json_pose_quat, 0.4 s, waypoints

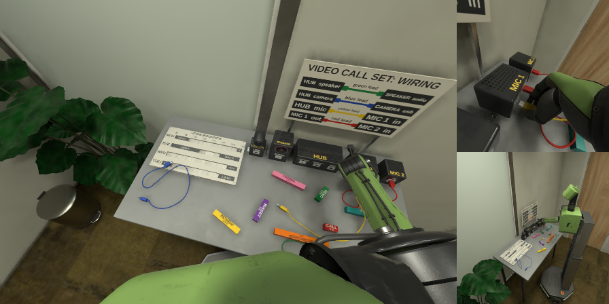R 365 -577 35, 25 -13 -96, -41 -91 2, 12, tips 15 33 124, 24 60 126, 6 60 125, -10 43 56. Base. Head -9 57. Camera 119 -11 760, 53 -8 -84, -15 -99 0
{"arm": {"position": [0.365, -0.577, 0.035], "rotation": [0.039, 0.968, -0.208, 0.137], "gripper": 0.012, "thumb": [0.015, 0.033, 0.124], "index": [0.024, 0.060, 0.126], "middle": [0.006, 0.060, 0.125], "ring": [-0.010, 0.043, 0.056]}, "base": [0.000, 0.000, 0.000], "head": [-0.150, 1.000]}

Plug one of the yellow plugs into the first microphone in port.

{"arm": {"position": [0.370, -0.580, 0.035], "rotation": [0.041, 0.967, -0.208, 0.138], "gripper": 0.000, "thumb": [0.018, 0.058, 0.114], "index": [0.022, 0.046, 0.120], "middle": [0.006, 0.048, 0.119], "ring": [-0.010, 0.042, 0.057]}, "head": [-0.148, 1.000]}
